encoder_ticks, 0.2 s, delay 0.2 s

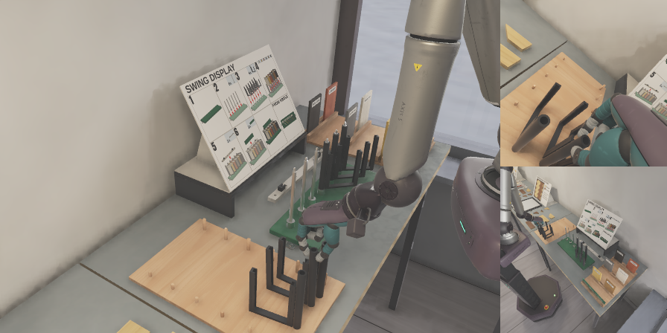R joints -14 37 12 138 -128 41 167, 405 79 149, 6 -1 -100, 94 -32 6, 4, tips 15 34 124, 16 60 125, 7 45 65, -10 41 58, -22 40 52. Torso joints 830. Base. Camera 393 773 773, 17 -83 -53, -98 -21 1
1890,2467,2180,3617,590,2519,3945,4,15,34,124,16,60,125,7,45,65,-10,41,58,-22,40,52,830,0,0,2048

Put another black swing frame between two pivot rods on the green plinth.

1865,2214,2153,3631,905,2379,3607,0,15,40,122,16,54,123,6,45,63,-10,43,57,-21,41,52,830,0,0,2048
